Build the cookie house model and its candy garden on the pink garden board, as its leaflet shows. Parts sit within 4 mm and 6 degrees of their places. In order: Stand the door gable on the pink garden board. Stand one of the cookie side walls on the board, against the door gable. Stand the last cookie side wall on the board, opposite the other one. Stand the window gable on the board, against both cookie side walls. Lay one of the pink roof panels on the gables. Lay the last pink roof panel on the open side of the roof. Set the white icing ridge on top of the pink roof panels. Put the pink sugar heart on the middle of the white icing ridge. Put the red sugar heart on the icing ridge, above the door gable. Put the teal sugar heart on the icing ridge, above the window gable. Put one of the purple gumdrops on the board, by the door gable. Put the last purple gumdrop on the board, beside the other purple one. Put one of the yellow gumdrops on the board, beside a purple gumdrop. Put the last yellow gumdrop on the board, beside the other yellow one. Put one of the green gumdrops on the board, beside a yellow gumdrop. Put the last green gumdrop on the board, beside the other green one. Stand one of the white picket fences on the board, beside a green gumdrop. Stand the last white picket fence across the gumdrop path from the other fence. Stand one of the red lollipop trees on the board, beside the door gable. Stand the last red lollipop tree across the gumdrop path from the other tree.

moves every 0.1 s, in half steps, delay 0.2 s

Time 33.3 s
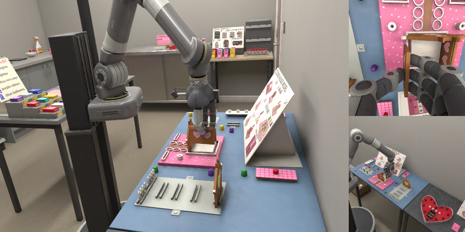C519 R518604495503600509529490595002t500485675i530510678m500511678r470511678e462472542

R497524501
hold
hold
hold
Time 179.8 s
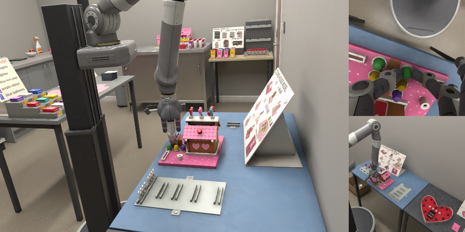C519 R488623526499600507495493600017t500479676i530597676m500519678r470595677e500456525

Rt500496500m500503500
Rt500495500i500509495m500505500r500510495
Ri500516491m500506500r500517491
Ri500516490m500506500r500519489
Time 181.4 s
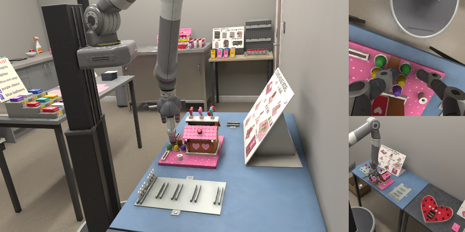C519 R488617527500600507495493600033t500473676i530624657m500530679r470622660e495449524

hold
Rm500498500
R500500500
Rr500505496
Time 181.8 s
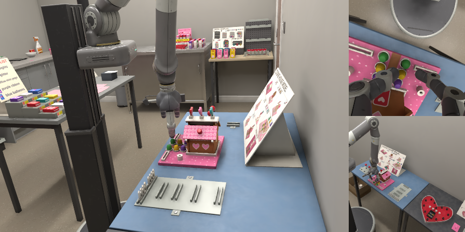C519 R488613527499600507495493600029t500473676i530624657m500526678r470621660e492445524

Rt500496502i500498502m500504502r500503498
Rt500480506i500490508m500520505r500494505
Rt500460506i500478516m500541505r500483513
Rt500446500i500471517m500551500r500475516
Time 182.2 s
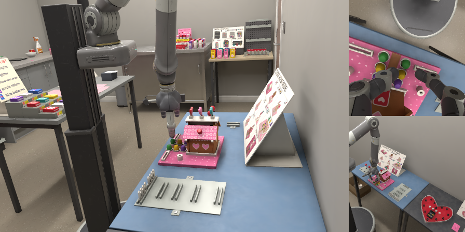C519 R488613527500600507495493600051t500463680i530619662m500537682r470620662e492445523

Rt500454496i500476514m500541496r500480512
Rt500471494i500486507m500527494
Rt500484495
Rt500490496m500507497r500504497
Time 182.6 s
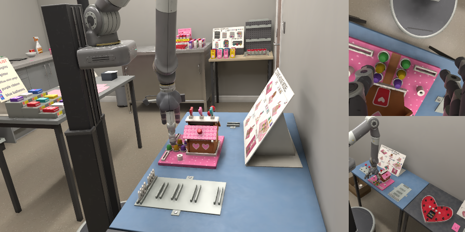C519 R488613526499600507495493600149t500414678i530592678m500586680r470591680e492445523

Rt500496498i500498500m500502499r500499498
R497492492500504500500t500507499i500490500m500492500r500491498
R494478480500512500500t500511500i500488500m500488500r500488498
R489470462500520500500t500511500i500489500m500489500
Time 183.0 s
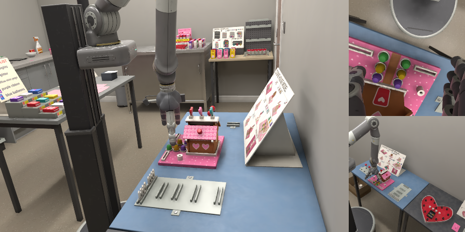C519 R488612526500600507496493600152t500411677i530587679m500587679r470586680e491445523

R484468444503530499500t500509499i500490499m500490499r500492498
R483470437503534499500t500507499i500489499m500489499r500490499
R483474437500536500500t500506500i500489500m500489500r500489500
R487480443500536500500t500506500i500488500m500488500r500488500
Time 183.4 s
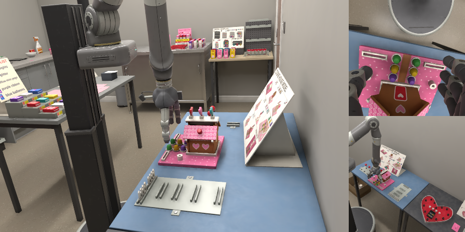C519 R485605515501600507517493598125t500424676i530572678m500571678r470573678e473438510

R491486449503534499500t500507499i500487500m500488500r500487500
R491492454503536499500t500508499i500488500m500488500r500488500
R492496456500536500500t500509499i500488500m500488500r500488500
R494500462500534500500t500509500i500488500m500488500r500488500
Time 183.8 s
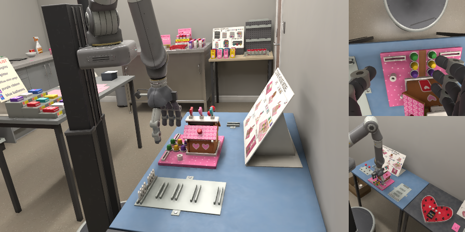C519 R482602502504600507547492588100t500432676i530555678m500555678r470556678e457437501

R496502465500534500500t500510500i500488500m500488500r500488500
R495504464500536500500t500511500i500488500m500488500r500488500
R496506467500536500500t500511500i500488500m500488500r500488500
R497506468501534498500t500511500i500488500m500488500r500488500
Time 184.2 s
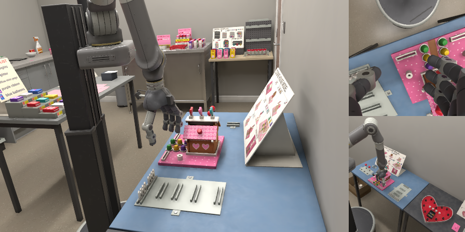C519 R481602495505600506566492574078t500441676i530543678m500543678r470544678e453438498

R497508470499534497500t500512500i500488500m500488500r500488500
R494508466498536499500t500512500i500488500m500488500r500488500
R492510465500536500500t500512500i500488500m500488500r500488500
R492510465500534500500t500512500i500495500m500495500r500490500
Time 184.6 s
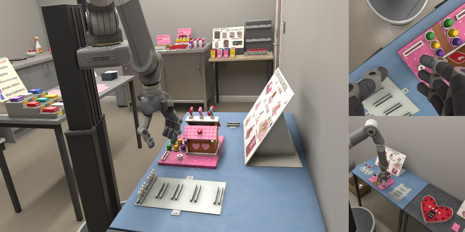C519 R480604487507600505584491553051t500454676i530528678m500528678r470529678e451440496

R490510464500534500500t500512500i500495500m500495500r500495500
R489510462500534500500t500512500i500496500m500496500r500496500
R486510460500536500500t500512500r500498500
R485512457499536497500t500505500i500499500m500499500r500499500
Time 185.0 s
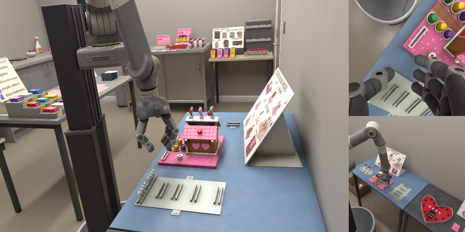C519 R478607479508600503595491529030t500468676i530521678m500521678r470520678e449443493

R485512457499534497500t500506498i500496499m500496499r500496499
R483512457500534500500t500504500i500499500m500499500r500499500
R483514457500536500500t500504500
R484516459498534499500t500503501i500501500m500501500r500501500
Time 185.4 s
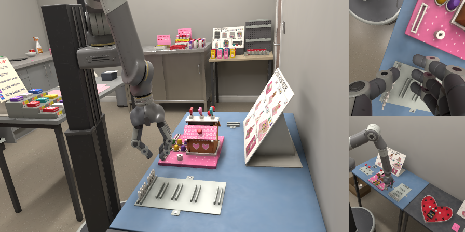C519 R475609469510600501600490502019t500476675i530518678m500518678r470518678e445446489

R485518462498530499500t500505498i500497499m500497499r500497499
R488520470500524500500t500501500i500501500m500501500r500501500
R492520479500518500500
R494514489498510499500
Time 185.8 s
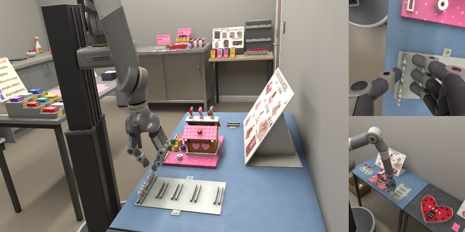C519 R472613461510600498597490478014t500480675i530517678m500517678r470517677e444451486

R497506496
hold
R500500500500500500500
hold
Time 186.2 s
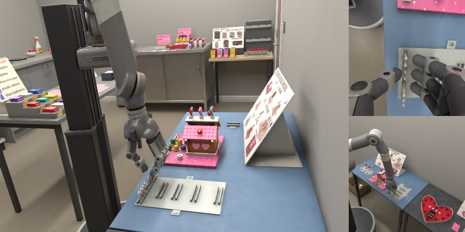C519 R471615459510599497596490474017t500478675i530519678m500519678r470519678e444453485

hold
R500512500
R502532501501502503500
R503542499
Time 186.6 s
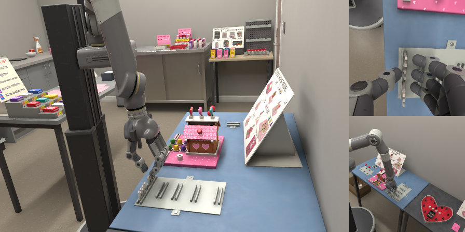C519 R471617459510600498596490474017t500478675i530519678m500519678r470519678e444454485

R503540499500500500500
R499526502
R498510499
hold
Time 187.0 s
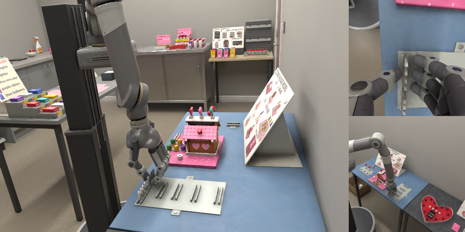C519 R471625459509600498596491473017t500478676i530519678m500519678r470519678e447461482

hold
Rm500499500
Rt500504500i500496500m500495500r500496500
hold
Rt500504500i500495500m500495500r500496500
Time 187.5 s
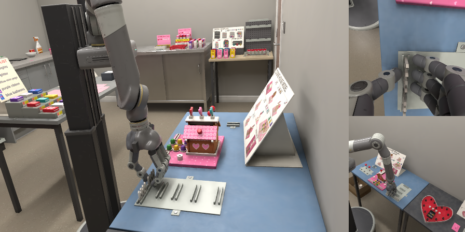C519 R471625459509600498596491473017t500479676i530519678m500518678r470519678e447461482

Rt500504500i500495500m500495500r500496500
Rt500504500i500495500m500495500r500496500
Rt500504500i500495500m500495500r500496500
Rt500499500i500495500m500495500r500496500
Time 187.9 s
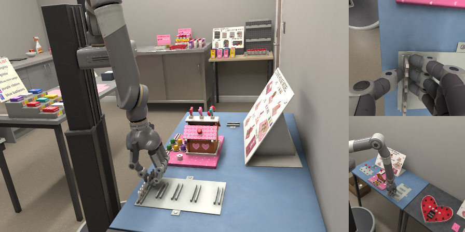C519 R471625459509600498596491473004t500484676i530512678m500511678r470513678e447461482

Ri500496500m500499500r500496500
Rt500501500i500500499r500501500
Rt500507498i500499499m500498499r500499499
Rt500512496i500497498m500495498r500497498
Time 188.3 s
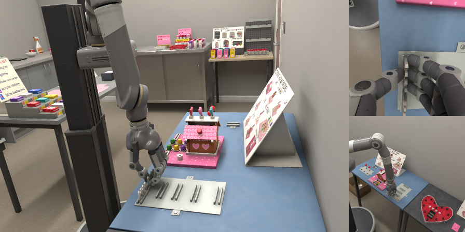C519 R471625459509600498596491473003t500483676i530508678m500509678r470509678e447461482

Rt500512495i500495498m500494497r500495498
R500488500m500493497
R500472500r500495498
R503462512
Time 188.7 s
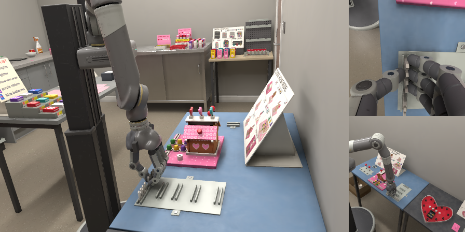C519 R471624459509600498596491473000t500486675i530509678m500509678r470510677e447460482

R509462528
R516462551
R522462576
R524460591
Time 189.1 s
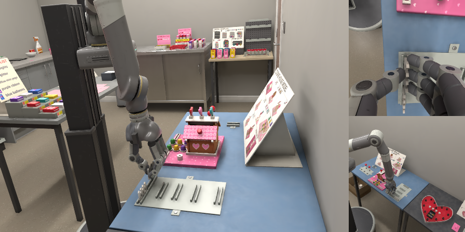C519 R473615465509600498596490473000t500486675i530509678m500509678r470510677e449451487

R523462597
R520468600
R517474601
R514484602
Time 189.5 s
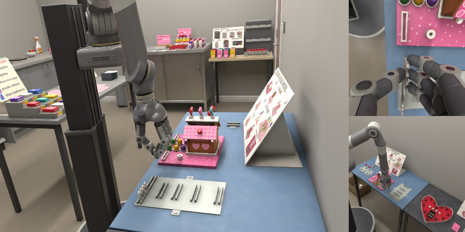C519 R478607487509600497596490473000t500486675i530509678m500509678r470510677e459441498

R513494603501500503500
R520506604
R527514603
R533520599
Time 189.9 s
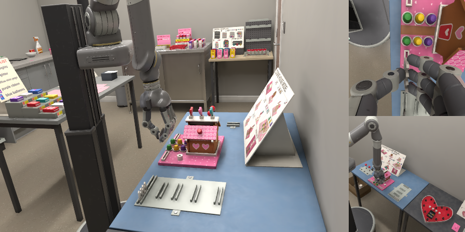C519 R481605510508600497596491473000t500486675i530509678m500509678r470510677e472438510

R536524597e573528547
R535530591
R533536581
R524538562
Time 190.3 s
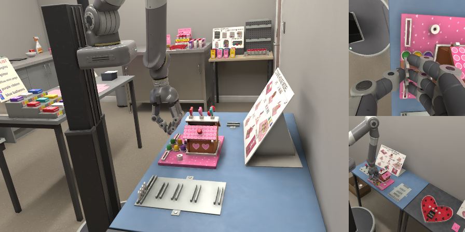C519 R489611531508600498596492473000t500486675i530509678m500509678r470510677e489444521

R513534537
R508524517
hold
hold
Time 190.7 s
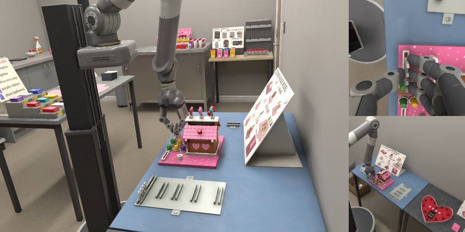C519 R493618540508600498596492473000t500486675i530509678m500509678r470510677e499453527

hold
hold
hold
R498502499
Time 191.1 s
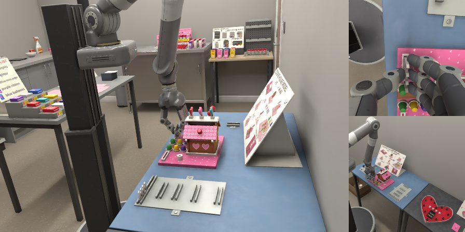C519 R493618541508600498596492473000t500486675i530509678m500509678r470510677e499453526

R498504499501502498500
R498506499
R498510499
R500512500
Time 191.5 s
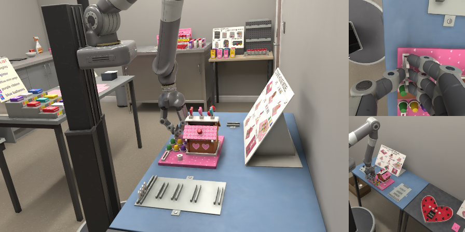C519 R493619540509600498596491472000t500486675i530509678m500509678r470510677e499454524

R500512500
R500510500
R500510500
hold
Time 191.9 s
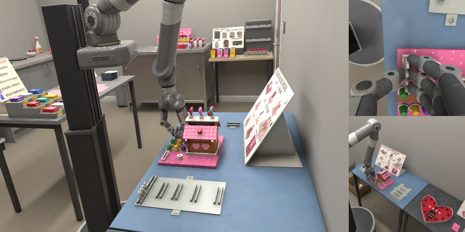C519 R493622540509600498596491472000t500486675i530509678m500509678r470510677e500457524

hold
hold
Rt500507498i500496499m500494498r500496499
Rt500502499i500499499m500498499r500499499
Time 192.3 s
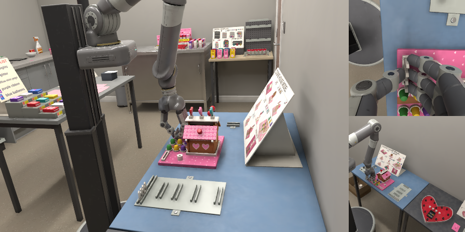C519 R493622540509600498596491472000t500486675i530509678m500509678r470510677e500458523

Rt500499500i500501500m500501500r500501500
Rt500498500i500502500m500502500r500502500
Rt500497500i500503500m500503500r500503500
Rt500496500i500504500m500504500r500505500
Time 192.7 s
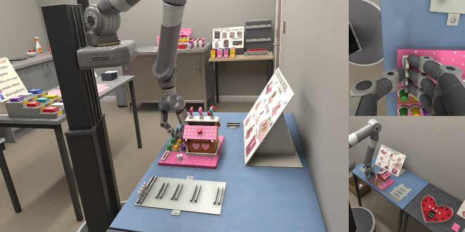C519 R493622540509600498596491472003t500484675i530510678m500510678r470511677e500457523

Rt500494500i500508500m500508500r500506500
Rt500496500r500506500
Rr500504501
hold
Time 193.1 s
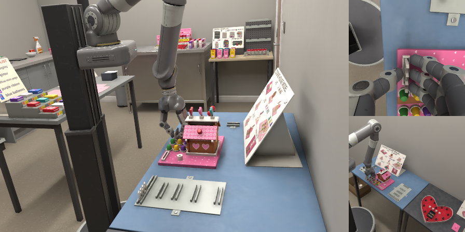C519 R493623540509600498596491472014t500480676i530517678m500517678r470517677e500458523

hold
hold
R500480500
R499460497
R497456492
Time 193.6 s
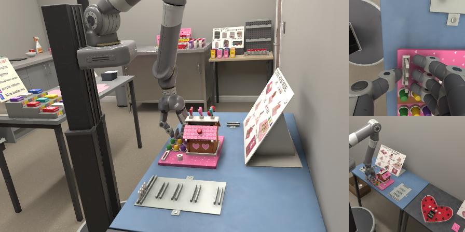C519 R493619540509600498596491472016t500479676i530519678m500519678r470519678e499456524

R491464481
R481474451
R469482426
R463490410
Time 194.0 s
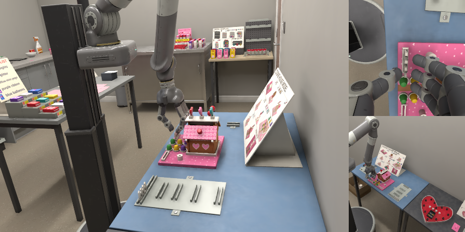C519 R489612533509600498596491472016t500479676i530519678m500519678r470519678e492446523

R462496403
R462500403
R463500401
R463500399
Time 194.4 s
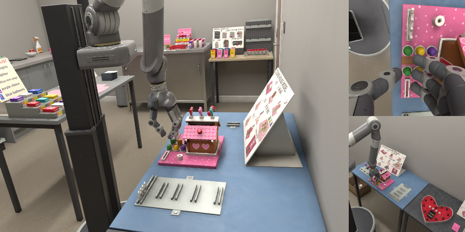C519 R481611511509600498596491472016t500479676i530519678m500519678r470519678e477444508

R468500399
R475498398500498500500
R482496397
R485494396
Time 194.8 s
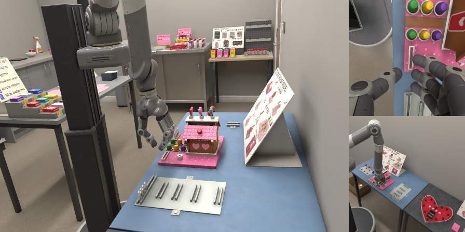C519 R475611491509600498596491473016t500479676i530519678m500519678r470519678e460444497

R487492397
R487492397
R483490395
R480490396498500499500
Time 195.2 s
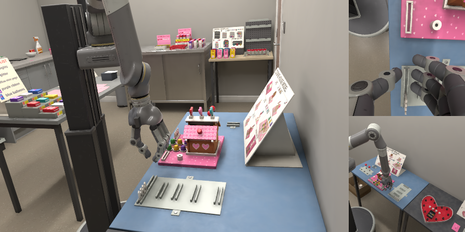C519 R471610465509600499596491473016t500479676i530519678m500519678r470519678e446446490

R478494401
R479508413e473532477
R481522432e487538476
R491530458e492538479
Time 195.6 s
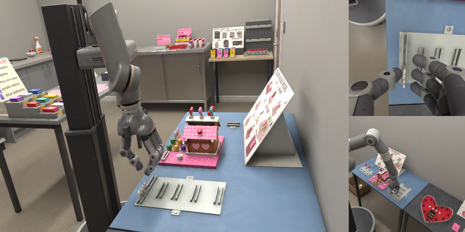C519 R467610444509600498596491473016t500479676i530519678m500519678r470519678e436452484

R496532480497500501500e499532484
R498520495e503518493
R500506500e503504499
Re502500501
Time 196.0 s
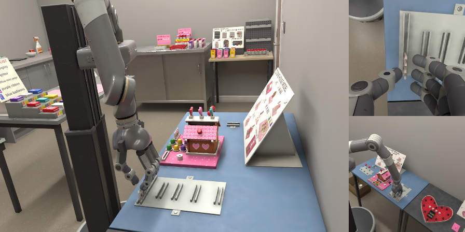C519 R466615440509600498596491473016t500479676i530519678m500519678r470519678e435459480

hold
R500504500
R500520500
R502538501501502498500
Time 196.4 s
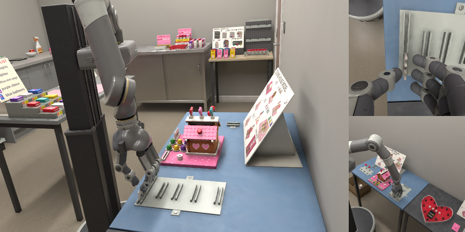C519 R466616440509600497596491473016t500479676i530519678m500519678r470519678e435459480

R502542501
R500536500
R499520502
hold
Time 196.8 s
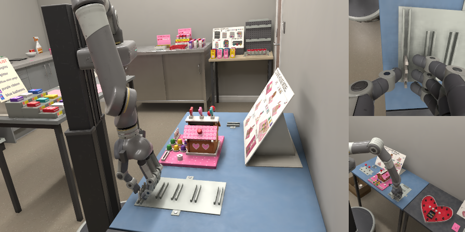C519 R466625440509600498596491473016t500479676i530519678m500519678r470519678e436466478

hold
Rt500503500i500496500m500496500r500495500
Rt500504500m500495500
Ri500496500m500495500r500494500
R500500500t500504500i500496500m500495500r500494500
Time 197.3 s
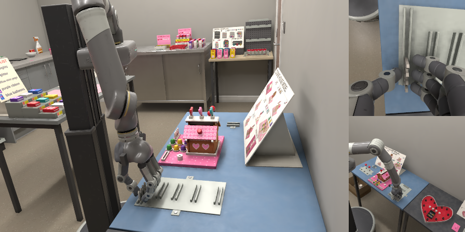C519 R466625440509600498596490473014t500480675i530517678m500517678r470517678e436467477

Rt500504500i500496500m500495500r500494500
Rt500504501i500496501m500495500r500494500
Rt500504500i500495500m500495499
Rt500499500i500495500m500496500r500499499
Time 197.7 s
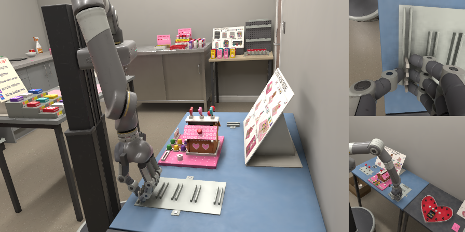C519 R466625440509600498596490473003t500484676i530512678m500511678r470510679e436467477

Rt500503498i500499499m500498499r500497498
Rt500508496i500498498m500497498r500495497
Rt500513495i500497498m500495498r500493498
Ri500496498m500495498r500493498
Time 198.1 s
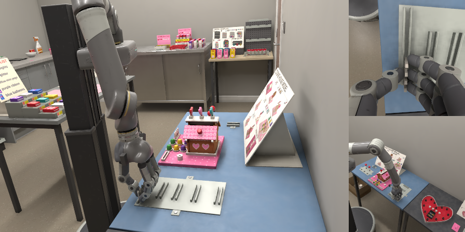C519 R466625440509600498596490473001t500485676i530510678m500509678r470509678e436467477

R500498500m500494498
R500484500r500493497
R501470503
R504468515
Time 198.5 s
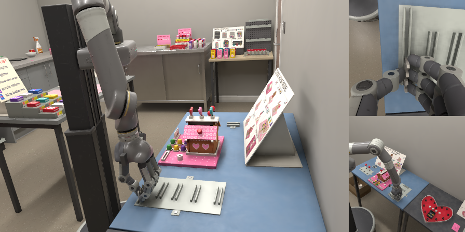C519 R466623440509600498596490473000t500487675i530510678m500509678r470509679e436466478

R507476532
R516484556
R523488579
R525490593
